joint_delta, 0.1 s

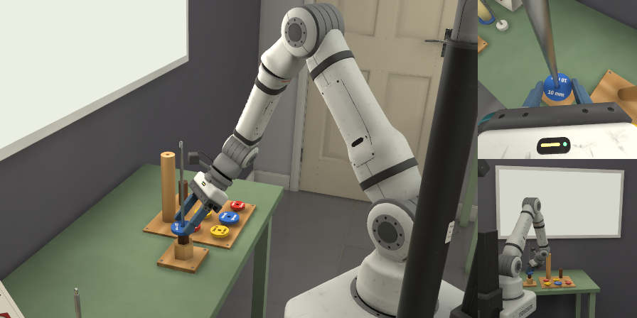R joints -4 36 118 75 39 -140, 552 169 98, 15 62 -77, 98 -22 1, 55. Torso joints 479. Base. Camera -427 766 762, 73 -56 -40, -60 -80 3

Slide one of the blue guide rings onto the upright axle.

R499501498497501501490 B500500500
